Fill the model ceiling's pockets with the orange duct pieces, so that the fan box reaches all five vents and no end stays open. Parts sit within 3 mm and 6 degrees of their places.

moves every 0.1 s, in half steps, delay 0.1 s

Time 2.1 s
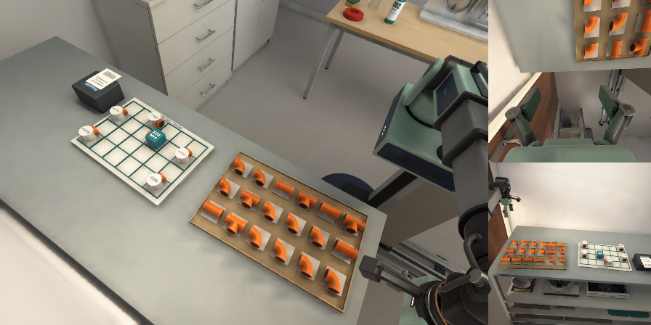C556 R573616254500600500553500585096e586565274

hold
B504500503
B514500511
B528500522
B541500532
B551499539
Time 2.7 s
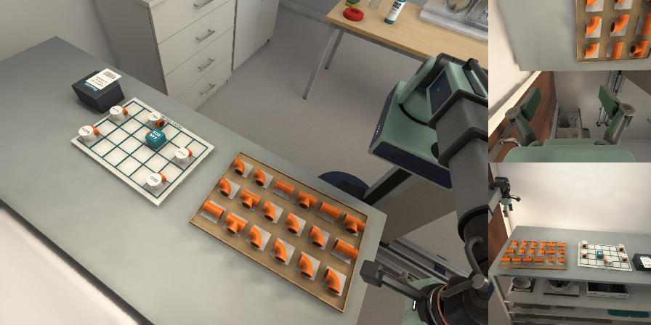C556 R573616252500600500548500588096e585565273

B557497544
B560494547
B560492547
B556491545
B549491539
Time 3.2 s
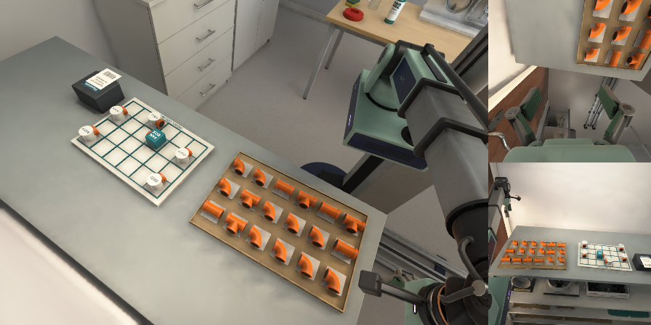C556 R573616253500600500532500595096e582565276

B538491531
B526493522
B513497511
hold
hold
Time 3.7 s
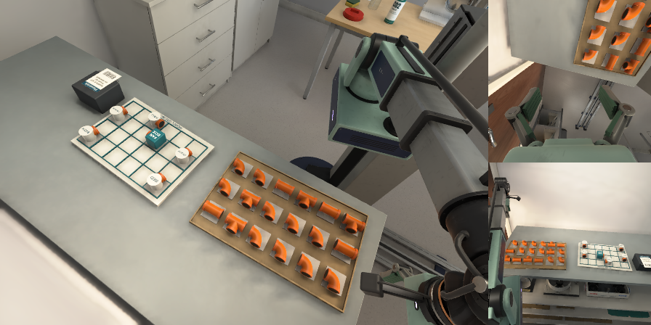C556 R574616255500600500525500597096e582565278

hold
hold
hold
R498500502
R491500507
R480498519500502500500
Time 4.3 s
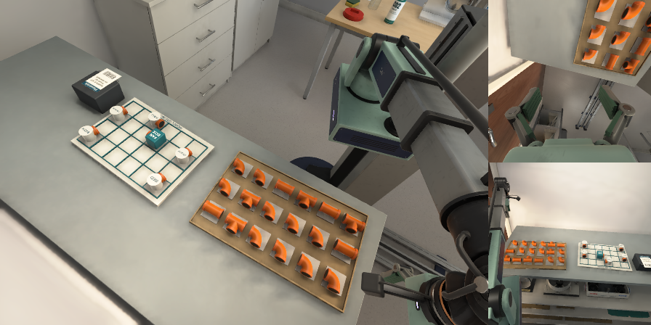C556 R575616255500600500525500597096e582565278

R462494534500506498500
R446492550500508498500
R429490567499510496500
R416488578499510496500
R407488586497510496500
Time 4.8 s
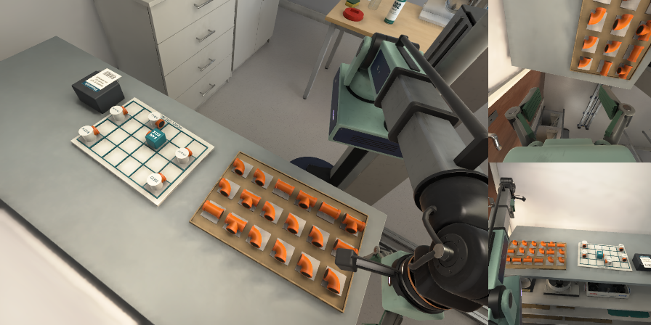C556 R565614263501600500530500596096e573564286

R403488588497512496500
R404488590499512496500
R404488590499512496500
R404486590499512496500
R404486590499512496500
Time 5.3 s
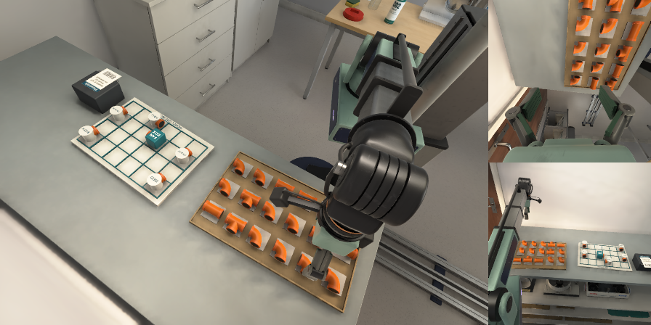C556 R541611285505600498539500592096e549562309

R403486588499512496500
R403488588500512498500
R403488588498512498500
R404488590498512498500
R404488590499512496500
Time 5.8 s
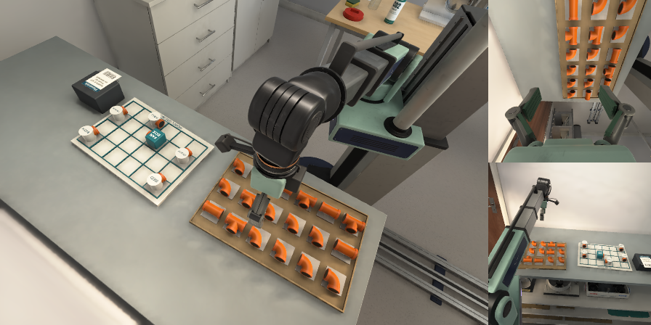C556 R522608303508600496547500588096e533560324

R403488588499514496500
R403488588499512496500
R403488588498512498500
R403486588498512498500
R403486588498512498500
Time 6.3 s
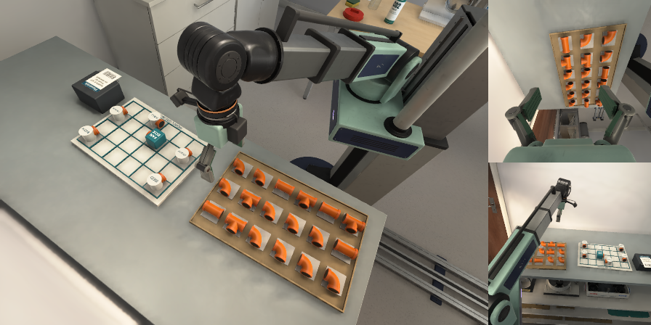C556 R497605326510599493556500583096e508557346

R404486590499512496500
R403488588499512496500
R409488583498512498500
R416490576498512498500
R430492564498510498500
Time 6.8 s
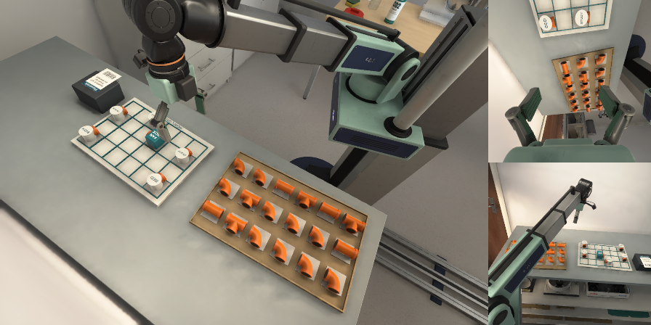C556 R477603344512599490563500578096e491554360

R444494550
R464496533500504500500
R479496521
R489498510
hold
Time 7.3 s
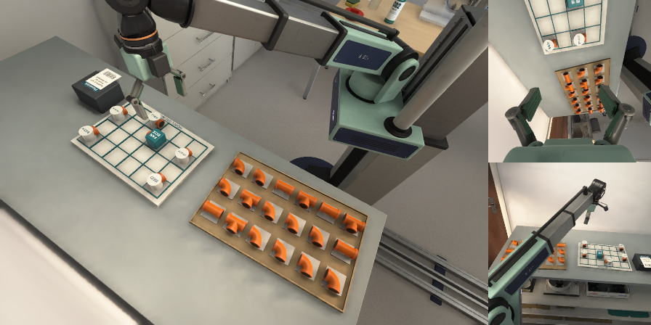C556 R466601355513598488567500574096e480553371

hold
hold
R509500495500502500500
R520500485500506500500
R537498473502510502500
R551498461503514504500
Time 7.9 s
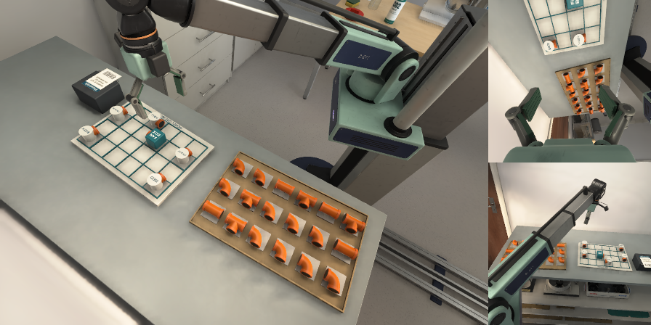C556 R467601353512599488568500573096e483553369

R569496448505520503500
R584496438505524503500
R593496430505526503500
R597498426505526503500
R599496426505526503500
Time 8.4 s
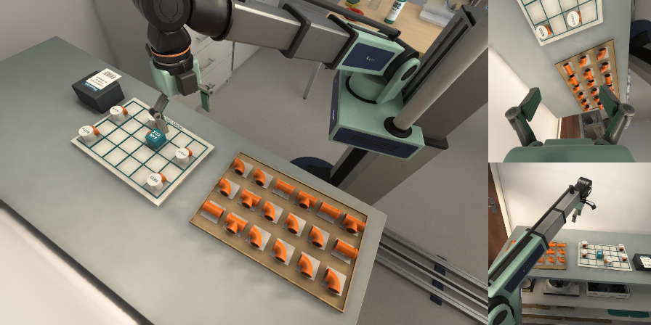C556 R485600340507599490580500560096e503552356

R599496426505526503500
R599496428505526503500
R599496426506528503500
R599496426506528501500
R599496426506526501500
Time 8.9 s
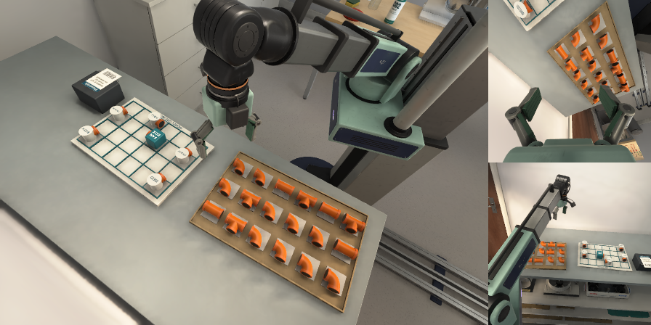C556 R507599323503600494591500542096e525552340

R599496428504526501500
R597496428504526501500
R592496433506524501500
R582496438506522499500
R566498450504518499500
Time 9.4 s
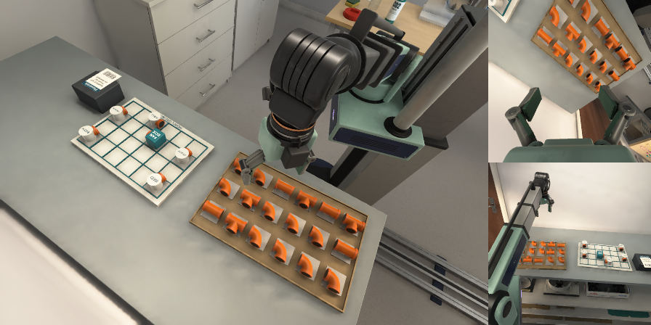C556 R527599309500600498597500524096e542551328

R549498463502514500500
R533498475500510500500
R520500485500506500500
R509500493
hold
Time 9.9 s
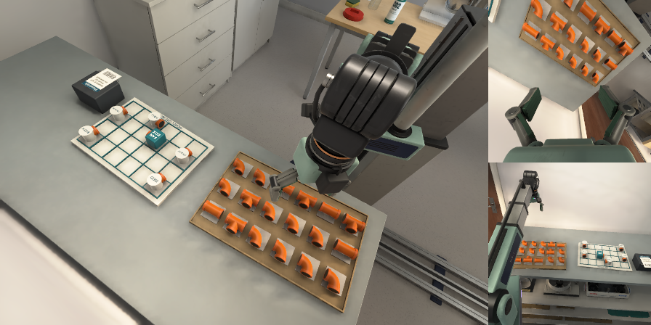C556 R538598300500600500599500514096e552551319

hold
hold
R506508497500496500460
R511516492500492500460
R520526487500484500460
R528532482500478500460
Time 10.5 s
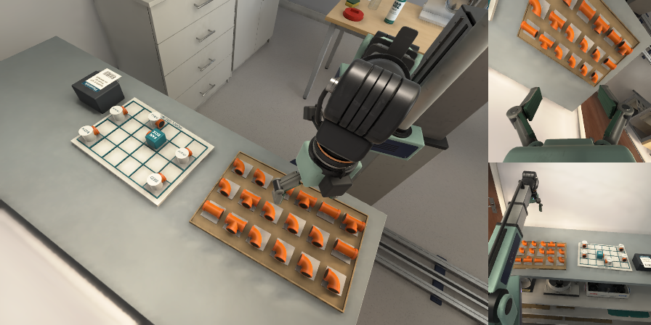C556 R539599300500600500599500516088e552552319

R537536477500470500480
R546536471500464500500
R550532469500458500500
R552530466500456500500
R552526466500458500500
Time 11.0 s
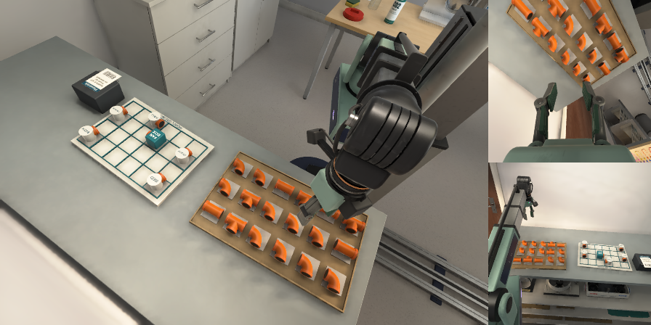C556 R549608293500600500591500542045e562560313

R554526466500458500500
R554530466500458498500
R554538466500456498500
R552552466500458500500
R552566466500458500500
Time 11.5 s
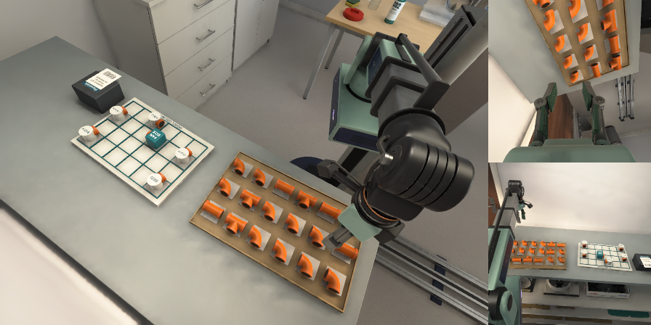C556 R560614287500600500574500567045e570564308

R544588472500464500500
R539604474500468498500
R530616482500476500500
R522618487498482500500
R513612492498490500500
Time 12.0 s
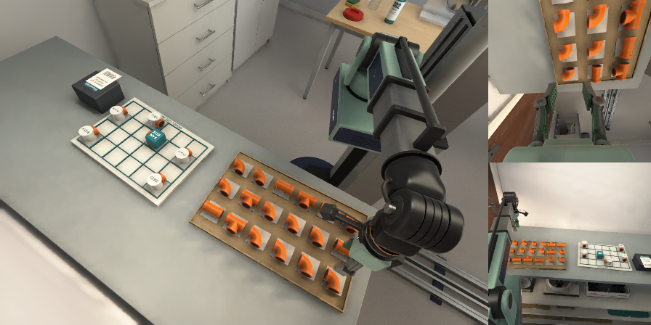C556 R570634280500600501553499585045e579582303

R506600497
R504580497500498500500
R502562500
R502540500
R500524500
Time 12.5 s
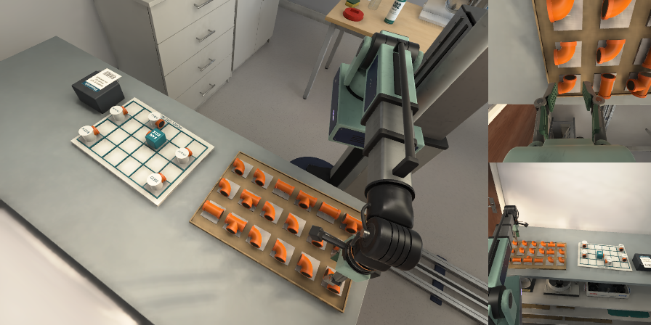C556 R572657279500600500548500588045e581602302

R500510500
hold
R500502500
hold
hold
R500508500
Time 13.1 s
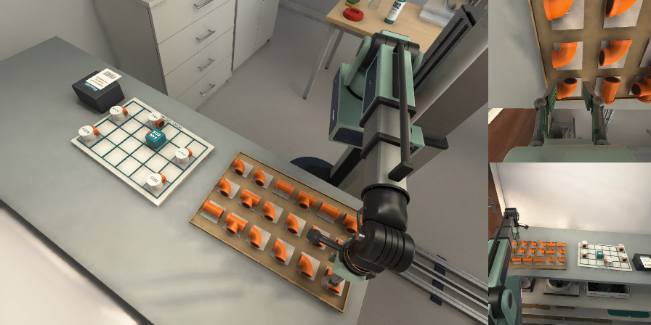C556 R572659279500600500548500588045e581603302

R500518500
R500530500
R500534502
R500534502
R500532500
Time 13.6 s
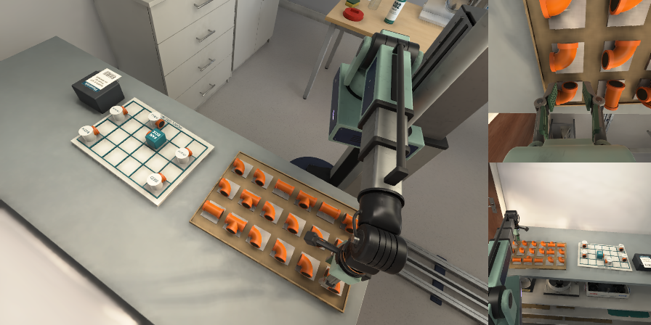C556 R572665279500600500548500588045e581608302

R500524500
R500516500
R500508500
R500506500
hold
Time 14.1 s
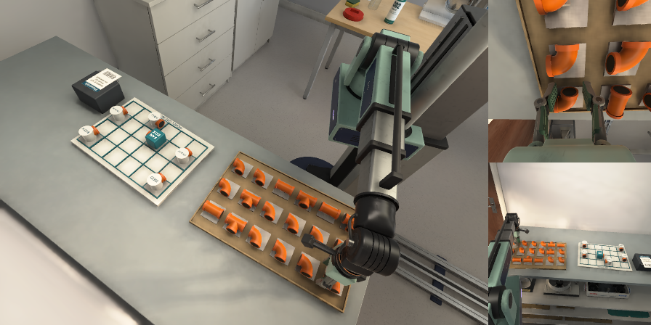C556 R572669279500600500548500588045e581611302

R500502500500500498472
hold
R500500500
hold
hold
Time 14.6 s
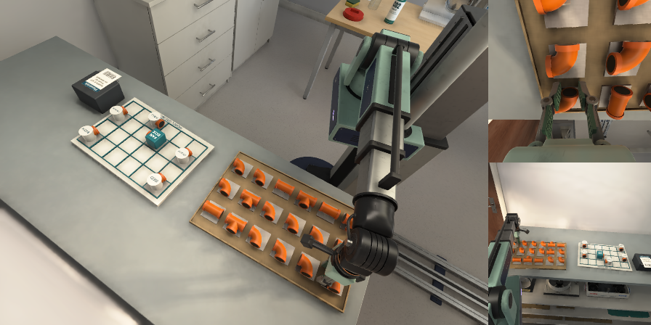C556 R572669279500600500548500588030e580611303

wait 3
R500486500
R500472500
R500452500
R496438503500498500500
R483434510500490500500
R466440519500482500500
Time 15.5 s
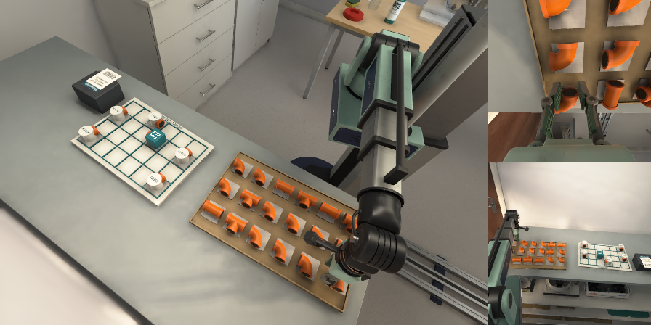C556 R572662279500600500548500588030e580605303

R444452530500470500500
R429460538500462500500
R418468546500456502500
R414472548500454502500
R414478548500454502500
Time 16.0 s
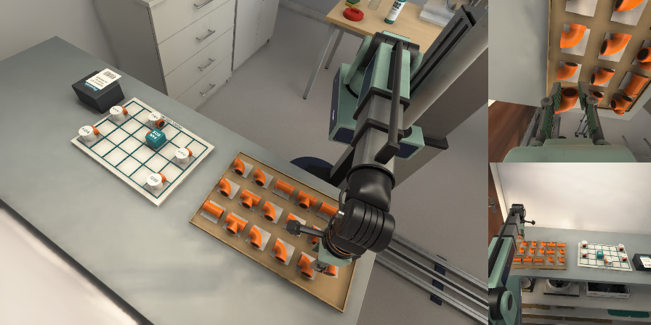C556 R559650286500600500526500597030e570596309

R414482548500454500500
R414484548500454500500
R414484548500454500500
R414486546500454502500
R414488546502454502500
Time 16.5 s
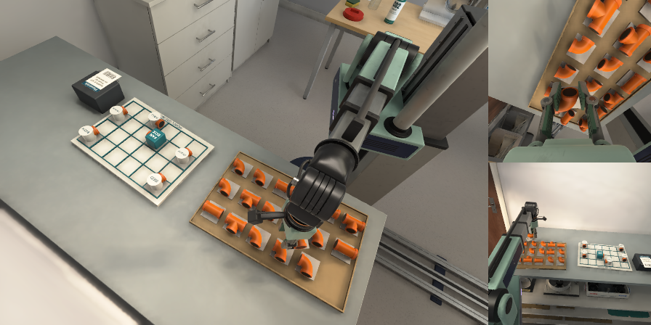C556 R537646298501600499486501599030e550591320

R414490548502454502500
R414492548500454500500
R414494548500454500500
R414494548500454500500
R414494548500454502500
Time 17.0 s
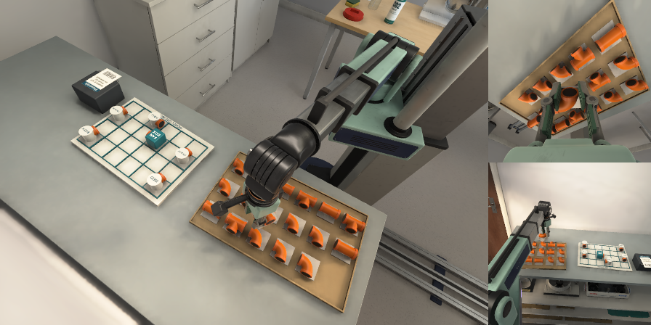C556 R518644309501600500452501588030e532590328

R414494548500452502500
R414496546500452502500
R414496546502454500500
R414496548502454500500
R412496549500454500500
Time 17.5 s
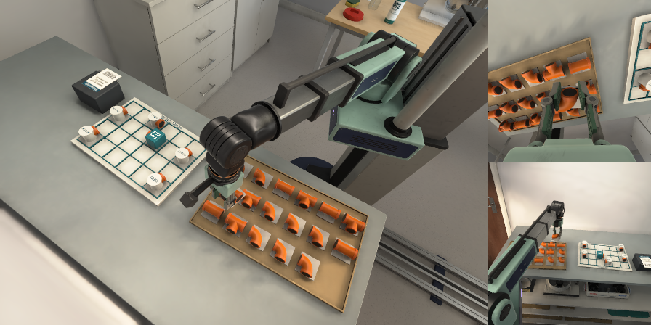C556 R500643319500600500426500567030e518589335

R414498548500454502500
R414500548500454502500
R414500548500454502500
R412500549500454500500
R414500546500454500500
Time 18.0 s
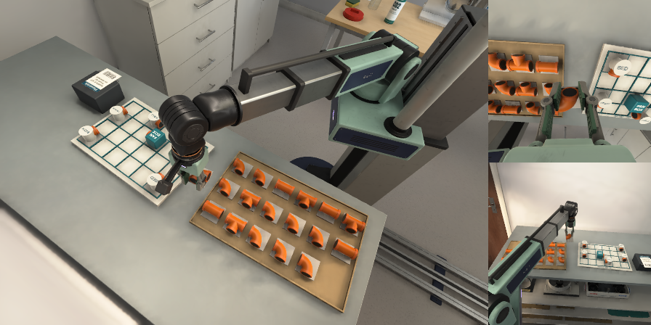C556 R478642331500600500405500533030e497588346

R414500546500454500500
R414502548500454502500
R414502548500452502500
R414504548502452500500
R414502548502454500500
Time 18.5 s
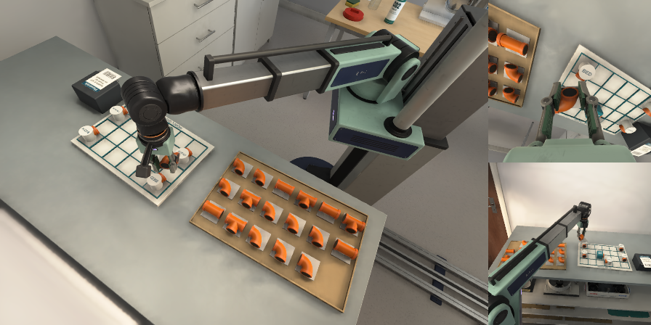C556 R458643342500600500400500496030e478588354

R414504548500454500500
R414504548500454502500
R414508548500454502500
R414508546500454500500
R414510548500454500500
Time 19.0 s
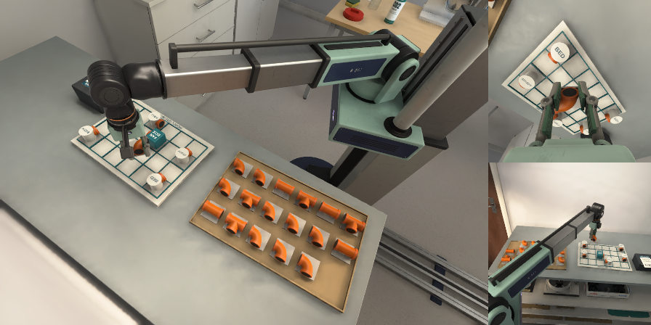C556 R441643352500600500407500464030e463589361

R414510546500454500500
R414514548500454502500
R414516546500454502500
R418520546500456500500
R425522541500460500500
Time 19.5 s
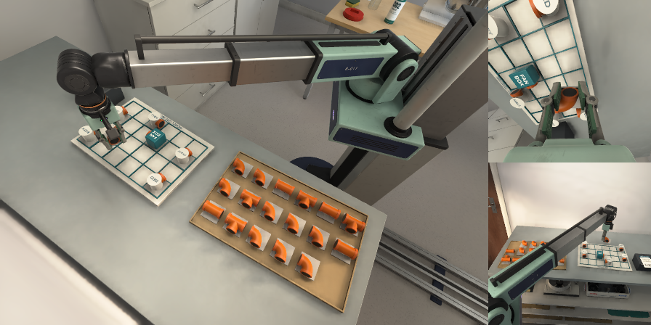C556 R419647363500600500428500430030e441592372

R440528535500468500500
R457530524500476502500
R476528515500486502500
R489522506
R498512500
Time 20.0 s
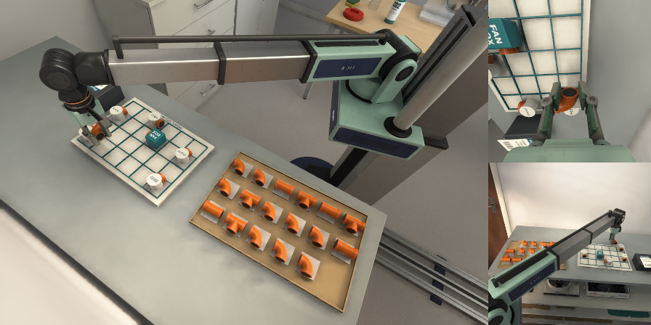C556 R408652369500600500444500417030e432597376

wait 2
R500500500
hold
R500502500
R502510502
R504520501
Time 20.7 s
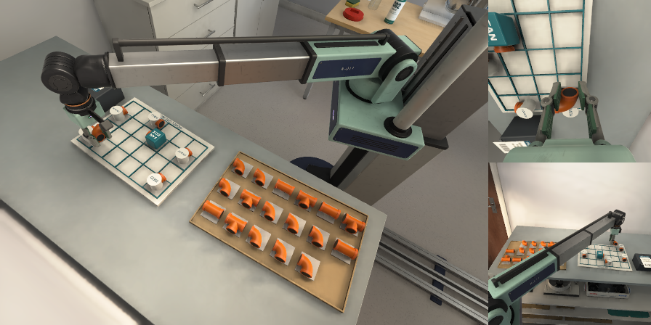C556 R408654370500600500444500417030e432599377

R504532501
R502542500
R502544500
R500540500
R500530500
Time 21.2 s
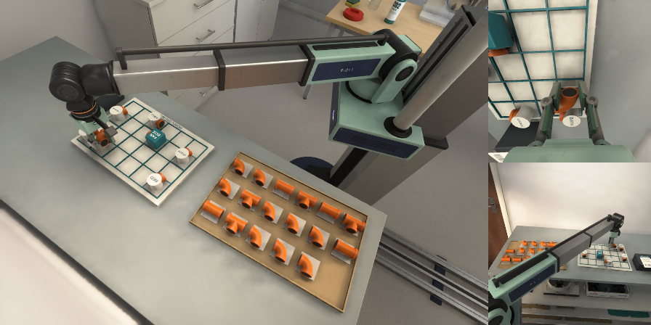C556 R409662370500600500444500417030e433606377

R500524500
R500518500
R500512500
hold
hold
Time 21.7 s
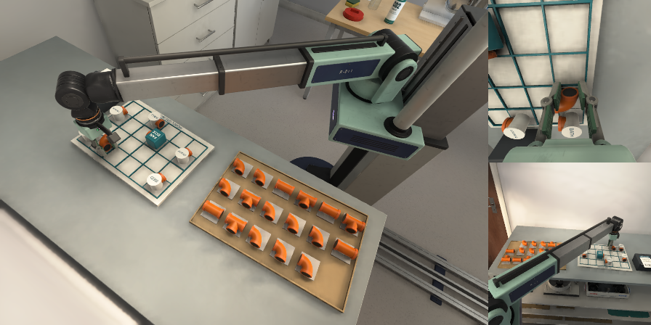C556 R408667370500600500444500417030e433610377

hold
R500500500500500500510
R500500500500500500509
hold
hold
hold
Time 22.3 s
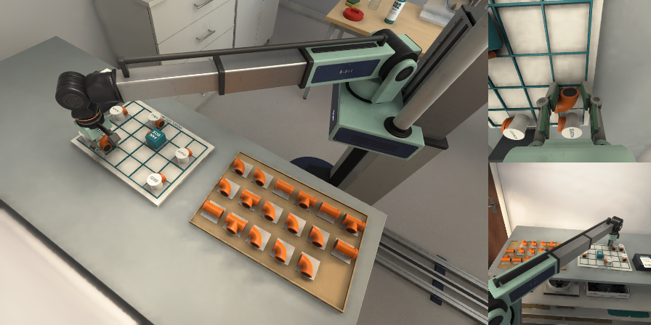C556 R408667370500600500444500417039e433610377

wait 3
R500488500
R500474500
R500454500
R502442500
R511442494
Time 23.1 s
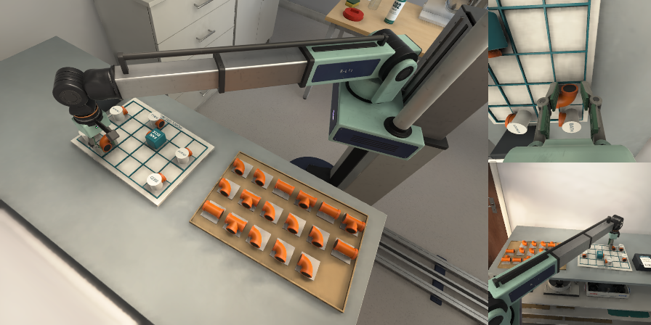C556 R408663370500600500444500417039e433606377

R524448486500500500507
R549458473
R569464460
R592470449
R607476441500498500500
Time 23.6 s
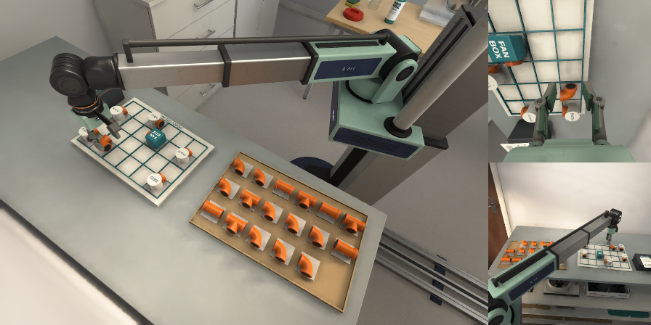C556 R416652365500600500444500417046e440596373

R613482440
R614486438500498498500
R612488438500498498500
R614490436
R614490436500498500500
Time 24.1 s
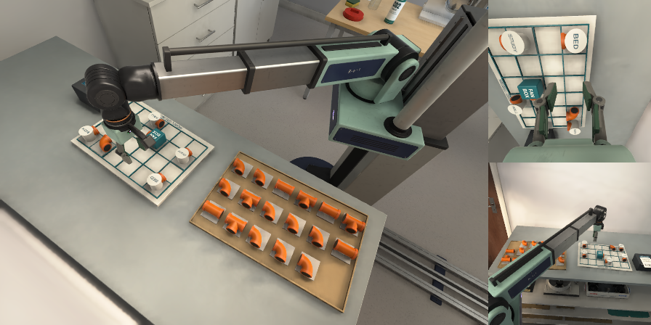C556 R441647352500600500445500416046e464592362

R614494436500498500500
R614496438
R614498438500498498500
R614498438
R614498436500496498500
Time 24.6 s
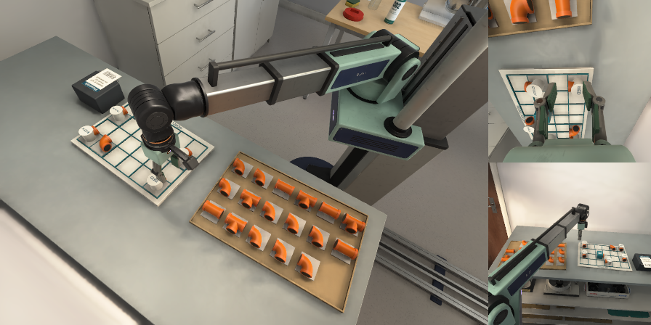C556 R467646337500600500446500416046e489591350

R614500436
R614500436
R614502436500498500500
R614502436
R614504438
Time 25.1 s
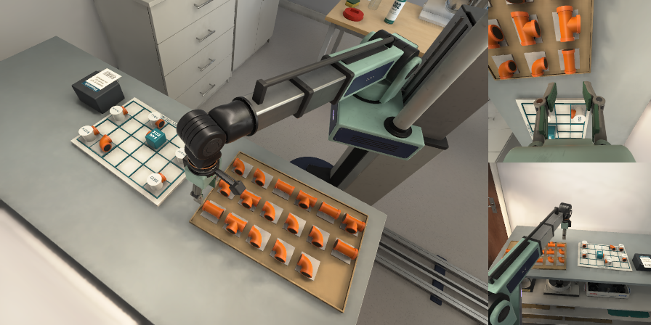C556 R493646323500600500448500415046e513591338

R614506438498498498500
R614508438
R614510436
R614512436500498500500
R614514436
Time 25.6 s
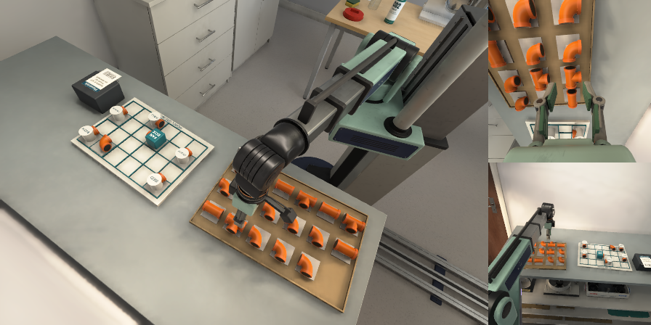C556 R522647307500600500449500414046e540593325

R612516438500498500500
R610520438500498498500
R605526443
R594530449500498498500
R571534462
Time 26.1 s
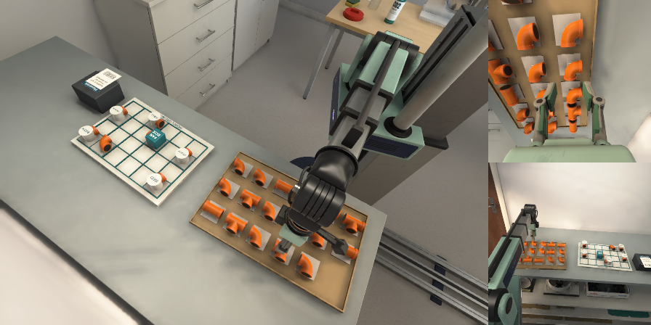C556 R545651294500600500450500413046e558596315

R547534473
R524530485
R511522492
R504512497
R500506500
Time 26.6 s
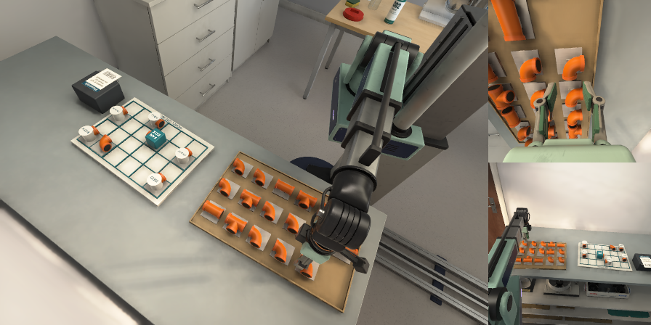C556 R555658288500600500451500413046e567602310

hold
hold
hold
R500508500500498500500
R500518502
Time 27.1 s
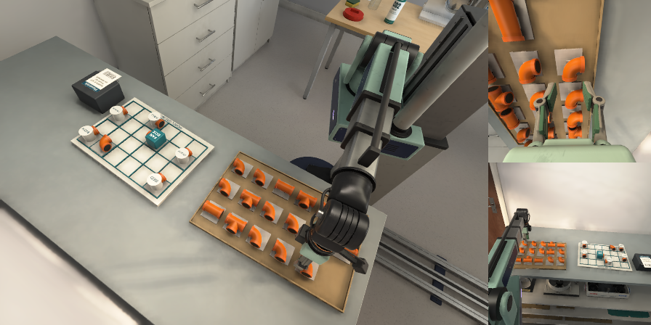C556 R555659288500600500451500413046e567603310

R500530502
R500536500
R500536500
R500532500
R500524500
